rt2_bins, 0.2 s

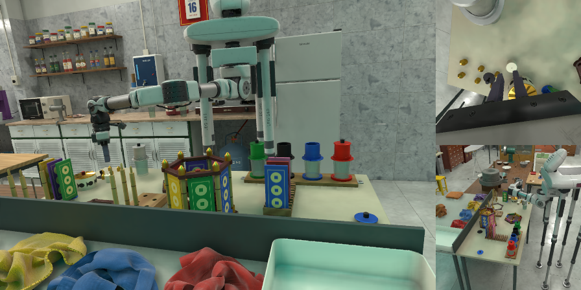R 387 -568 102, 0 1 -100, 94 34 0, 20. Base. Camera 1581 -62 416, -97 -3 -24, -1 100 -8

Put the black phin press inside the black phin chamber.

0 105 102 117 127 129 131 208 128 128 128
